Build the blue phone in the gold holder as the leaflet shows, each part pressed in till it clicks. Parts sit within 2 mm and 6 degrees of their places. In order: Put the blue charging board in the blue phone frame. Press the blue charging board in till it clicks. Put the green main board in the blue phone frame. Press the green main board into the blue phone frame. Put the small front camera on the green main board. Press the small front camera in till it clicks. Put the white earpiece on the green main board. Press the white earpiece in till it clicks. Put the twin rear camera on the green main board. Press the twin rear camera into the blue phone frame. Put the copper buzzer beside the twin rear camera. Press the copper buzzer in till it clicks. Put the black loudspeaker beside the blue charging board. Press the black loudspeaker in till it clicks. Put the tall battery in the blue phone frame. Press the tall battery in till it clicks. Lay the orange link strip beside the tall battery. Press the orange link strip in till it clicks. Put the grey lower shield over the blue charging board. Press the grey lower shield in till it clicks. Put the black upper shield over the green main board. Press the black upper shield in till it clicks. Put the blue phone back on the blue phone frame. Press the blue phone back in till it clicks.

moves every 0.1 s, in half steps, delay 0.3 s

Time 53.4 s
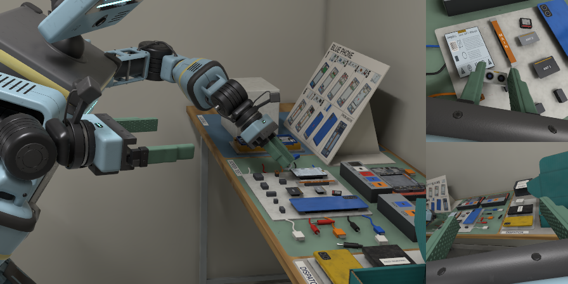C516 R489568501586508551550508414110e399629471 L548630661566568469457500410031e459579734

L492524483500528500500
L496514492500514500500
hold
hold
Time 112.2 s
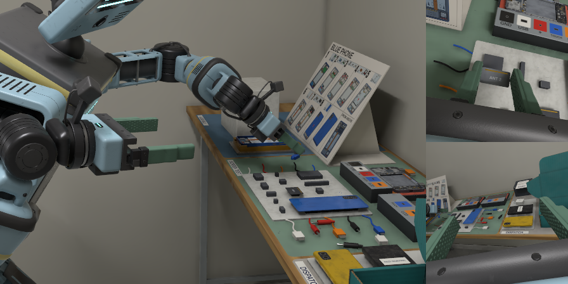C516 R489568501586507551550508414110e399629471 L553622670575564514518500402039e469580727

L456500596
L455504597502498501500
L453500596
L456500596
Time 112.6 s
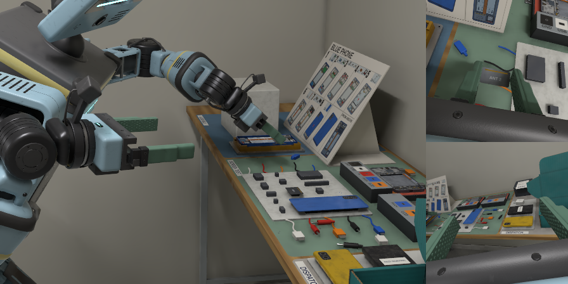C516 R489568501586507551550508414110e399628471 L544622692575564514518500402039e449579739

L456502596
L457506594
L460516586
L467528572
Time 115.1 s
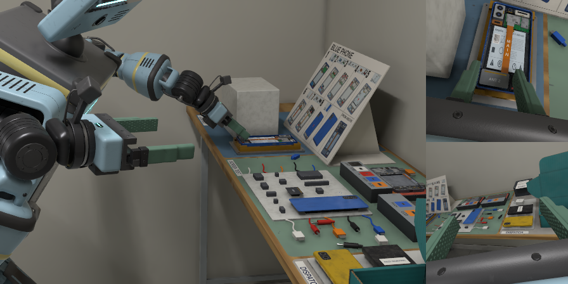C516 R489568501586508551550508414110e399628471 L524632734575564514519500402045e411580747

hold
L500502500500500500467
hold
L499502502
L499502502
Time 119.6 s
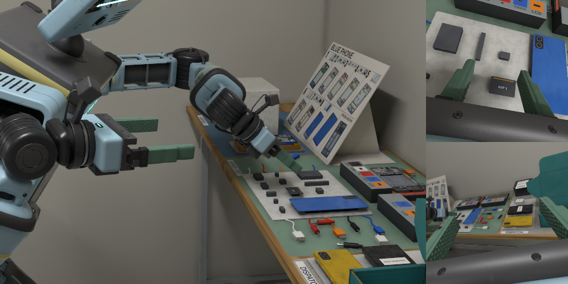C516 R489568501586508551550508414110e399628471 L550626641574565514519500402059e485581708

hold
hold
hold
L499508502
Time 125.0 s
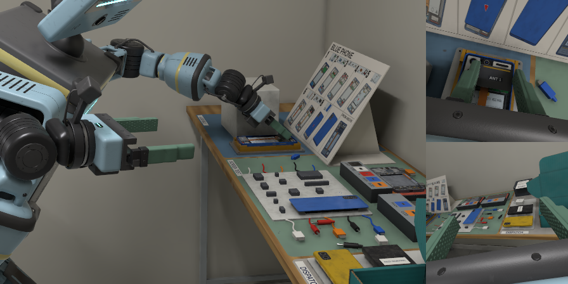C516 R489568501586508551550508414110e399628471 L553632733574565514519499402045e439581743

L500500500502500501506
hold
hold
hold
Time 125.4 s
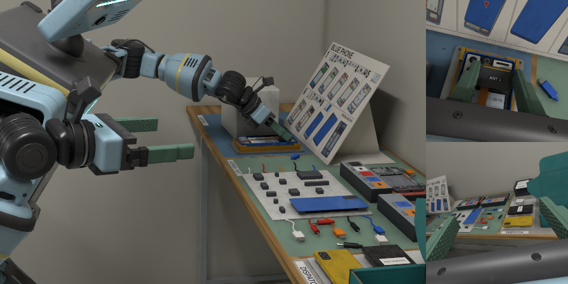C516 R489568501586508551550508414110e399628471 L553633733574566514519500402047e439581743

L500498500
L500494500
L500492500
L500494500
hold
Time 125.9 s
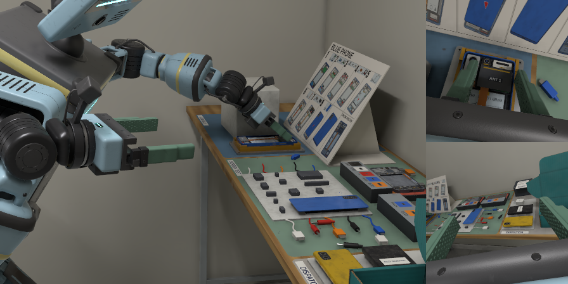C516 R489568501586508551550508414110e399628471 L553632733574566514519500402051e439581743

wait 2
L500502500500500500467
hold
L500504500
hold
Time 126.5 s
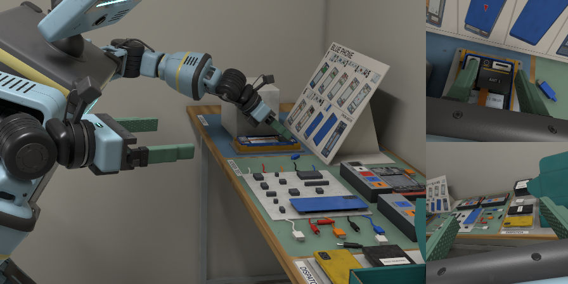C516 R489568501586508551550508414110e399628471 L553631733574566514519500402051e439581743

L500502500
L501502498
L501506498
L500510500
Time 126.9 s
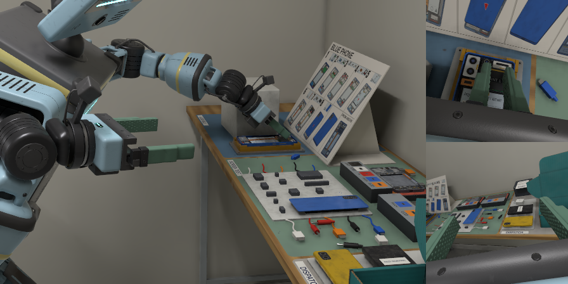C516 R489568501586508551550508414110e399628471 L553632733574566514519500402018e439581743

L499512502
L498518503
L498524503499500502500
L496530502
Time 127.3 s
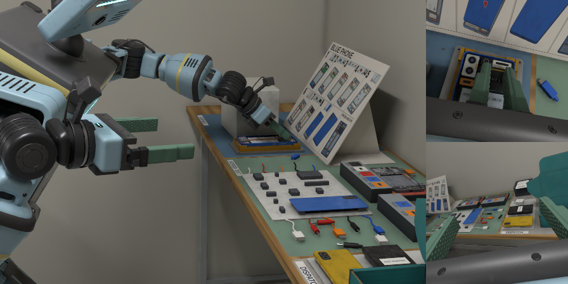C516 R489568501586508551550508414110e399628471 L554633733574566514519500402018e439581743

L495536504
L496540507
hold
hold
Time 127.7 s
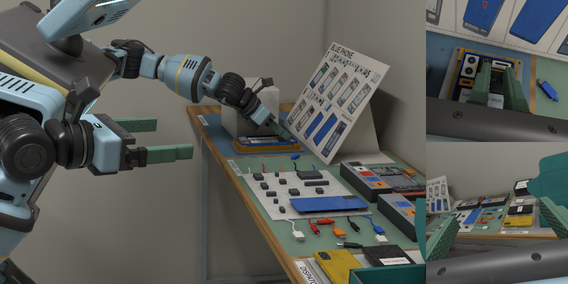C516 R489568501586507551550508414110e399628471 L554633733576564514518499402018e439581743

L495540504
hold
hold
L496518502
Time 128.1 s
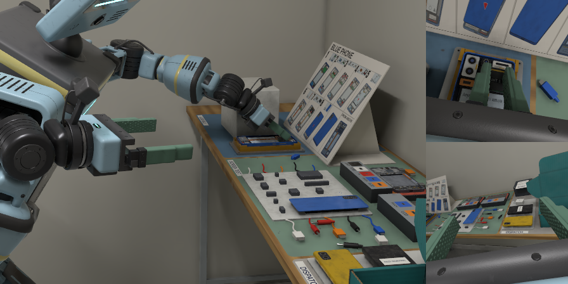C516 R489568501586507551550508414110e399628471 L554633733577563514518499402018e439582743

L499502502
L502490501
L502480497
L502462487
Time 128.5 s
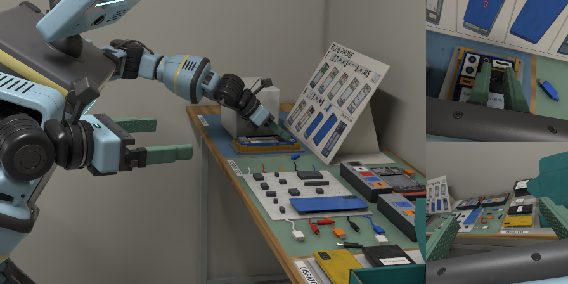C516 R489568501586507551550508414110e399629471 L553633733576564514518499402018e439582743

L504452472
L508460441
L512476412500500500540
L514488399500500500540e550492483
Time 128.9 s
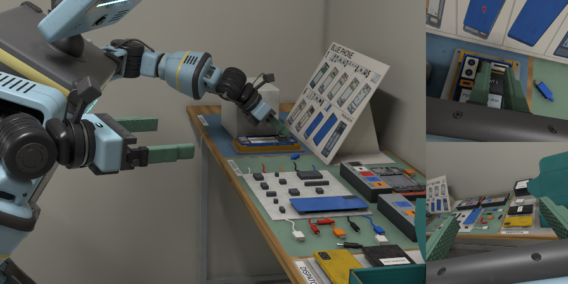C516 R489568501586507551550508414110e399628471 L554629732574566514519500402018e439581743

L515496397500500500540e555492479
L515498397501500498540e557496475
L513502396500500500538
L513500396
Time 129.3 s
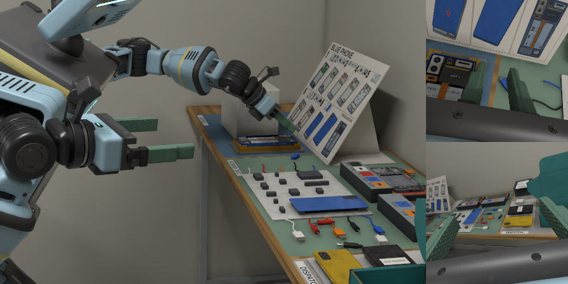C516 R489568501586507551550508414110e399628471 L556622715574566514519500402036e446579741

L514502395500500500500
L515502397e566498455
L516500396e569496447
L515498397501500498500e567498441
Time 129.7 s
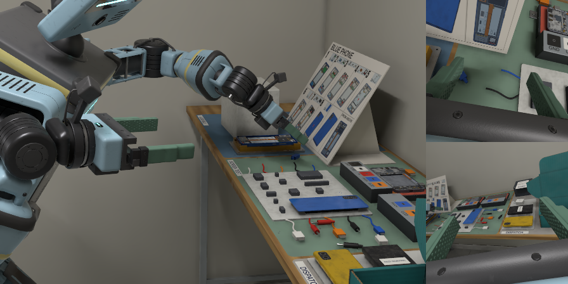C516 R489568501586508551550508414110e399628471 L558622692574566514519500402089e459579734

L513500396e566502436
L513500396e562502431
L513502396e558502426
L515498397498500499500e553500423
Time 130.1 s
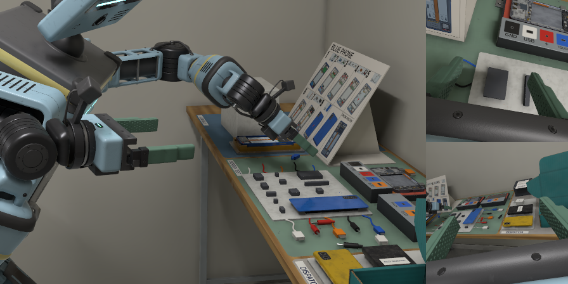C516 R489568501586508551550508414110e399628471 L561622669574565514519500402089e474579722

L514502399e548504419
L513502396e545504414
L512508398e540506411
L512520410501500498500e530514419
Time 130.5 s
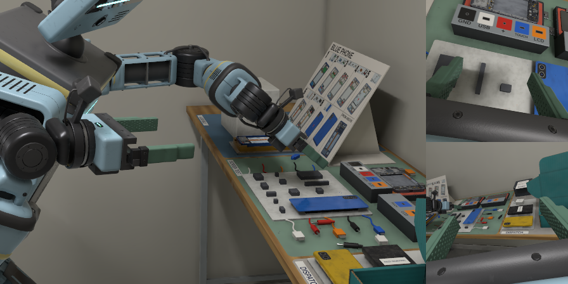C516 R489568501586508551550508414110e399628471 L564622646575565514519500402089e487579706

L510530427e521518428
L505538456
L502538482
L501524498
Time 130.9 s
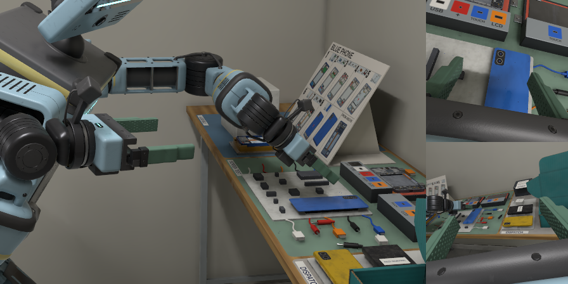C516 R489568501586508550550508414110e399628471 L567624624575565515519500402089e495581687

hold
hold
hold
L500510500
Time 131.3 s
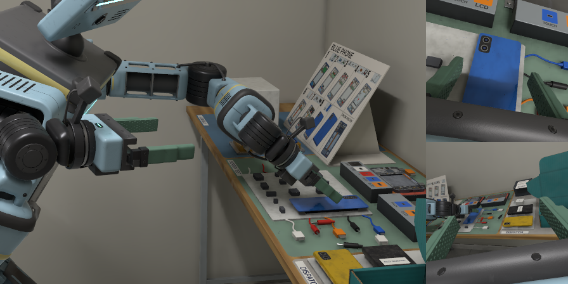C516 R489568501586508551550508414110e399628471 L567631618575564515519500402089e496585681

L500518500499500502500
L500520500
L501516498
L500512500
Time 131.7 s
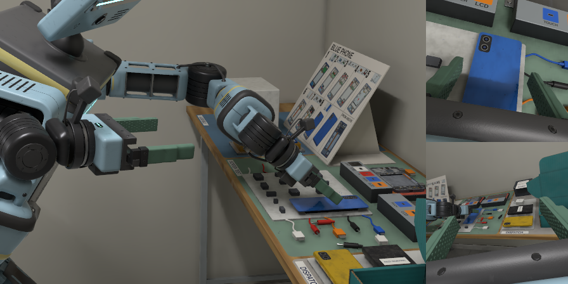C516 R489568501586508551550508414110e399628471 L567633618575564514519500402089e496585681

L500508500
hold
hold
L500500500500500500495
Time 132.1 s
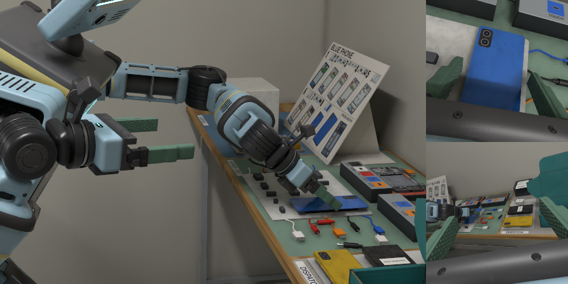C516 R489568501586508551550508414110e399628471 L568636618575565514519500402089e496587680

hold
L500500500500500500495
hold
L500500500500500500495
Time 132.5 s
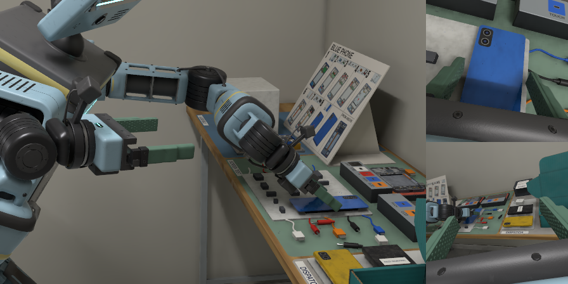C516 R489568501586508551550508414110e399628471 L568636618575565514519500402084e496588680

hold
L500500500500500500495
hold
L500500500500500500495
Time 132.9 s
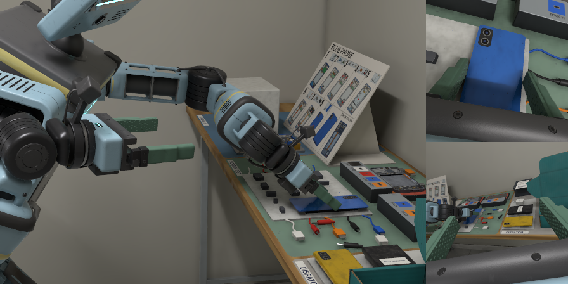C516 R489568501586508551550508414110e399628471 L568636618575565514519500402076e496588680

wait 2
L499476502
L494450508
L482438531
L467442557e483462566
L457460577
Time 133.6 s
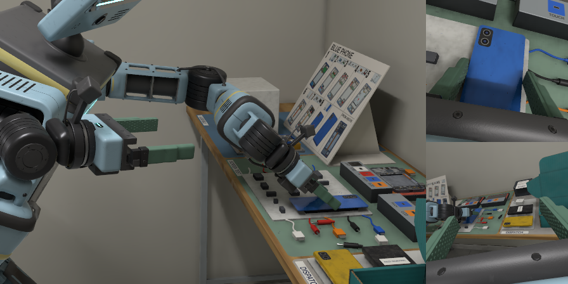C516 R489568501586508551550508414110e399628471 L568634618575565514519500402075e496587681

L450482587
L449494591
L449498591
L448500590e441492586
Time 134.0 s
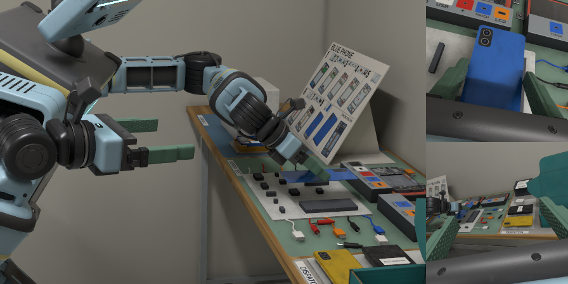C516 R489568501586507551550508414110e399629471 L561623629575565514519499402075e493580694

L448500590
L451500592
L456500596
L465500597499500502500
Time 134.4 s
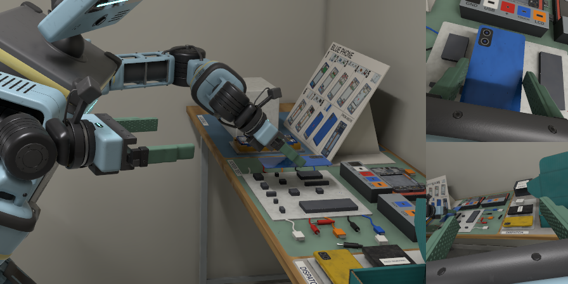C516 R489568501586507551550508414110e399628471 L550622650575565514519499402075e481579714

L473500599e408494564
L483500602e411494551
L492500603e416500540
L500502605e421504532
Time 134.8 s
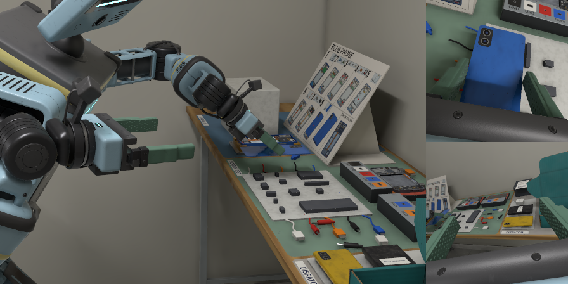C516 R489568501586507551550508414110e399628471 L541622671575565514519499402075e464580731

L504502606e427500526
L504502606
L504500603
L504502603
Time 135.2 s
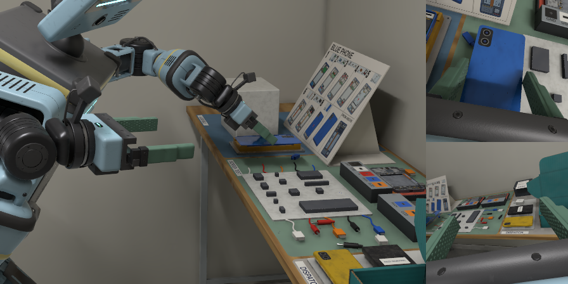C516 R489568501586507551550508414110e399628471 L539622693574565514519499402075e445579741

L505506601
L503516593
L503524579
L503532550
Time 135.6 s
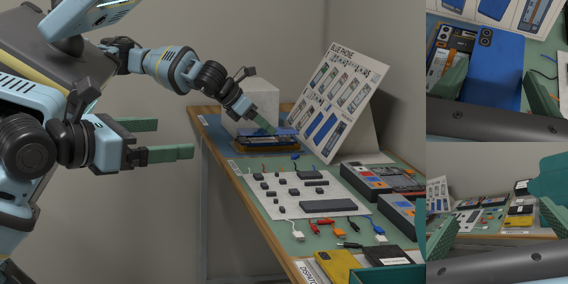C516 R489568501586507551550508414110e399628471 L540622717574565514519499402075e431580745

L501534520
L501522503
L500508500
hold
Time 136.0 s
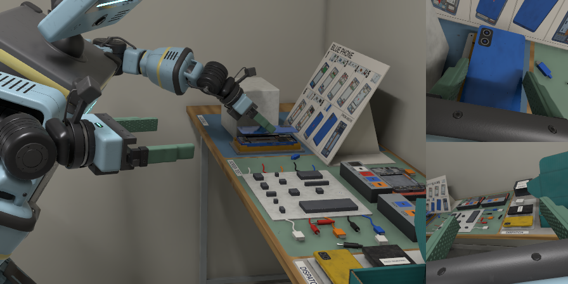C516 R489568501586508551550508414110e399628471 L541627733575565513519499402075e426580746

hold
L499504497502500501500
L499508497
L501510498
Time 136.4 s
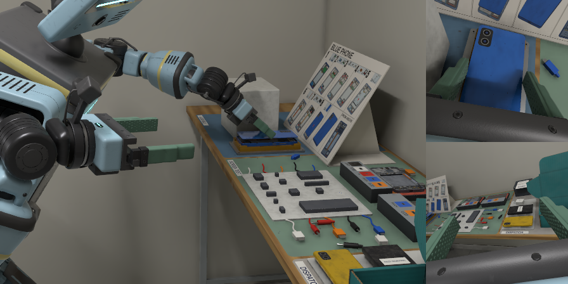C516 R489568501586508551550508414110e399628471 L541630734575565514519499402075e427581746

L500508500
L500506500
L500504500500500500510
L500502500500500500506
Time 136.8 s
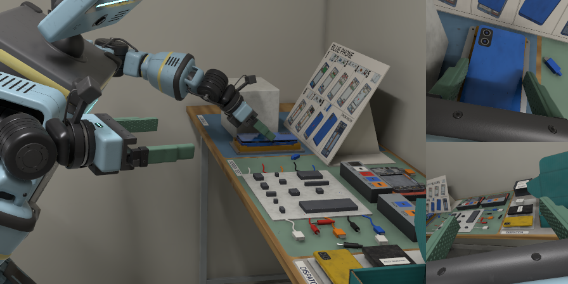C516 R489568501586508551550508414110e399628471 L541632734574566514519500402075e427581746

hold
L500500500
hold
L500496500
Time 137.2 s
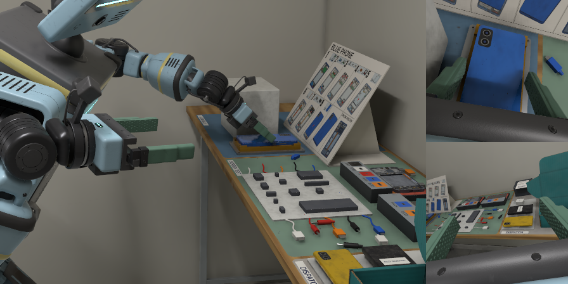C516 R489568501586508551550508414110e399628471 L541633733574566514519500402081e427581746

L500494500
L500494500
L500494500
hold
hold
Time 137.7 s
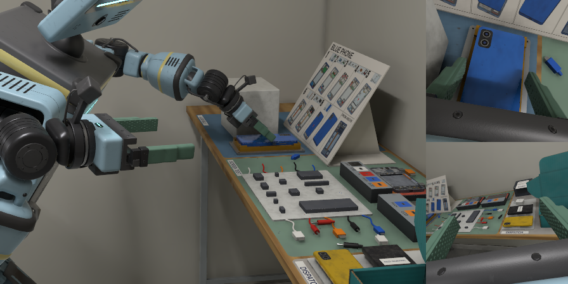C516 R489568501586508551550508414110e399628471 L541632734574566514519500402081e427581746

hold
L500502500500500500467
hold
hold
hold
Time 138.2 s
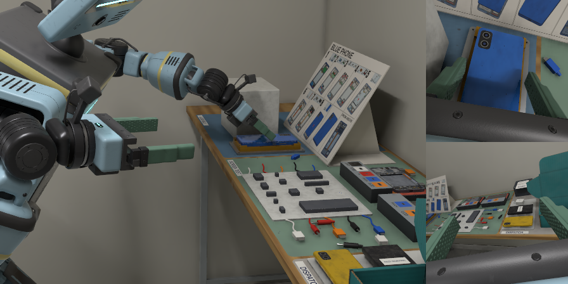C516 R489568501586508551550508414110e399628471 L541631734574566514519500402081e427581746

L498502499
hold
L500504500
L500508500
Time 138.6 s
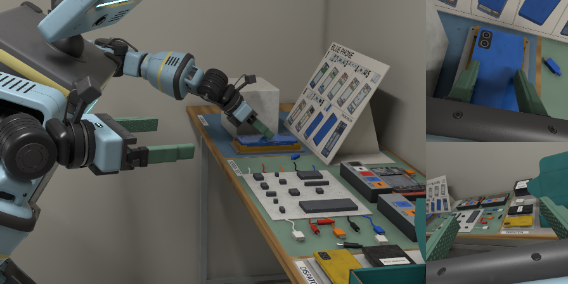C516 R489568501586508551550508414110e399628471 L541631733574566514519500402048e427581746

L499512502
L497516501
L496522502
L496530502
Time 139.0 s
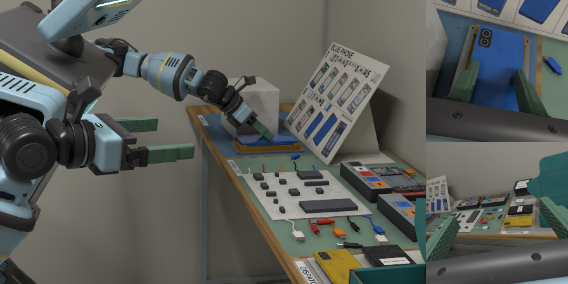C516 R489568501586508551550508414110e399628471 L541632733574565514519500402048e427581746

L497536505
L496540507
L494542506
L495546504
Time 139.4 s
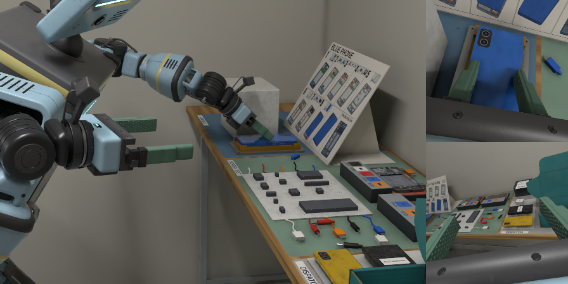C516 R489568501586507551550508414110e399628471 L541632733576563514519500402048e427581746

hold
hold
hold
L498522503
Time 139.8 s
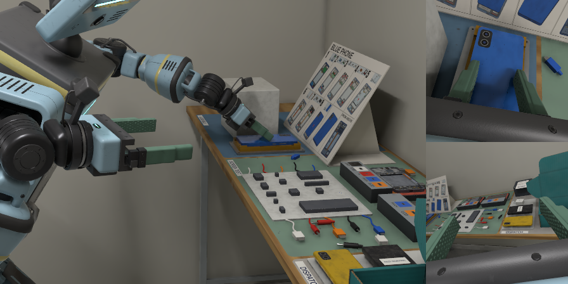C516 R489568500586507551550508414110e399628471 L541633733577562514518500402048e426581746

L499502502
L503490499
L503478499
L499456497
L492440494499500502540
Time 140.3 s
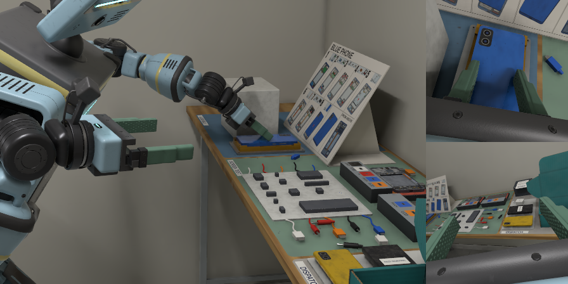C516 R489568501586508551550508414110e399629471 L541633734575564514519500402048e426581746

L474426488499500502540
L456418480499500502540
L441424473499500502540
Re502500501 L436434470500500500526e454504501
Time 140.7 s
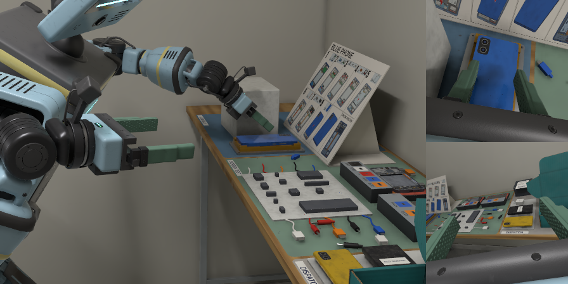C516 R489568501586507551550508414110e399628471 L540624733574566514519500402055e425580746

L444450473
L458464480499500502500
L476482489
hold
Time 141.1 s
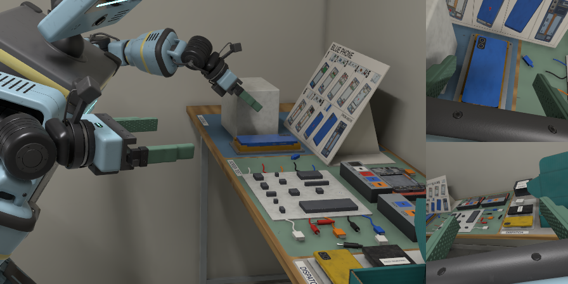C516 R489568501586508551550508414110e399628471 L528607728574566514519500402110e416579747

hold
hold
hold
hold
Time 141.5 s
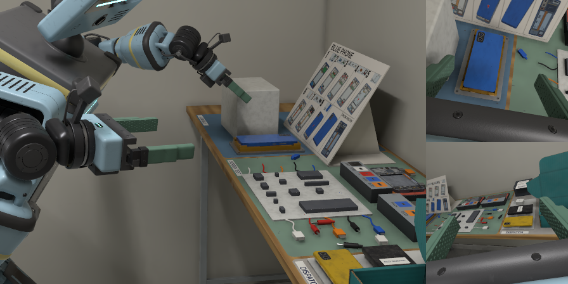C516 R489568501586508551550508414110e399629471 L522602725573567514519499402110e412580747

hold
hold
hold
hold
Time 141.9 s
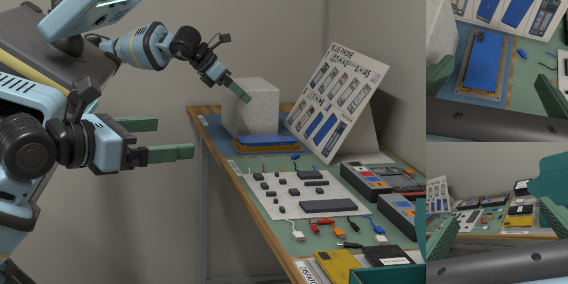C516 R489568501586508551550508414110e399629471 L522602725573567514519499402110e412580747

hold
hold
